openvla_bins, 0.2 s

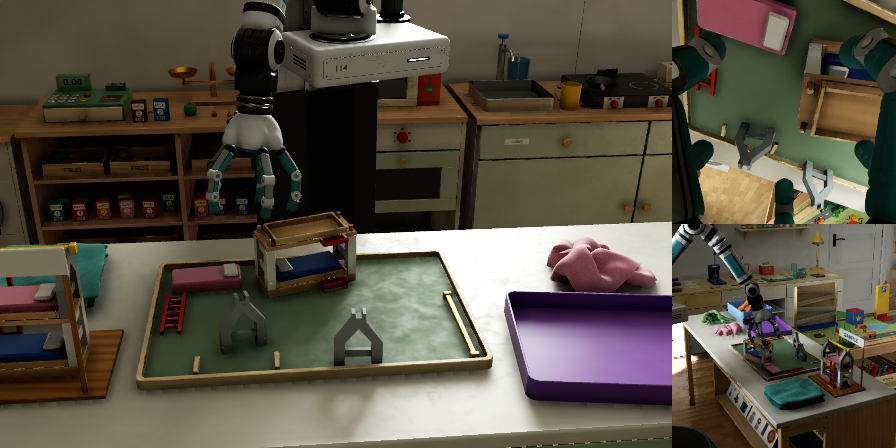R -146 -39 1315, -8 97 21, 89 16 -43, 127, tips 0 -73 147, 67 -22 147, 42 57 147, -41 57 147, -67 -22 147. Base. Camera 703, 0 -90 -43

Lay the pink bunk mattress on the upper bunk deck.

101 131 127 141 82 113 205 128 129 128 128 128 128 128 128 128 128 128 128 128 128 128 128 128 128
